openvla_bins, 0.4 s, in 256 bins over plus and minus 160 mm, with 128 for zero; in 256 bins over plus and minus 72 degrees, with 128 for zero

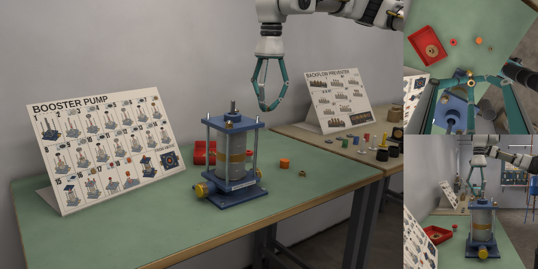R 190 -81 978, -1 95 30, 54 26 -80, 14, tips 0 -12 199, 12 7 198, -12 7 199. Camera 458, 1 -95 -31

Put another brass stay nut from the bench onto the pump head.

66 102 94 129 86 115 0 128 128 128 128 128 128 128 128 128
